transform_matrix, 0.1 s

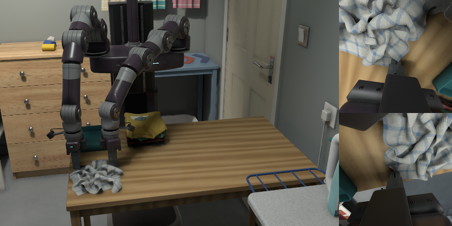R 469 -298 13, -1 0 -100, 100 -9 -1, 3. L 480 -157 13, 1 0 -100, -98 -22 -1, 2. Base. Camera 1867 -191 792, -91 17 -38, 19 98 -1
right matrix: 0.090 0.996 -0.006 0.469 0.996 -0.090 0.001 -0.298 0.000 -0.006 -1.000 0.013; gripper: 0.003
left matrix: 0.215 -0.976 0.007 0.480 -0.977 -0.215 -0.001 -0.157 0.002 -0.006 -1.000 0.013; gripper: 0.002
base: 0.000 0.000 0.000

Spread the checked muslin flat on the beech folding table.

right matrix: 0.091 0.996 -0.007 0.470 0.996 -0.091 0.002 -0.298 0.001 -0.008 -1.000 0.015; gripper: 0.006
left matrix: 0.207 -0.978 0.001 0.480 -0.978 -0.207 0.008 -0.155 -0.008 -0.003 -1.000 0.014; gripper: 0.006
